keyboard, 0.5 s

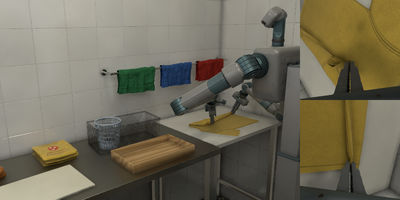R 663 680 2317, -29 87 39, -51 -48 71, 4. L 435 667 2036, 15 87 48, -5 49 -87, 4. Base. Camera 710, -1 24 97, 100 2 0

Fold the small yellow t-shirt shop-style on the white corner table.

R> d1 f3 j1 z2 L> d1 f7 s2 e2 j1 z2
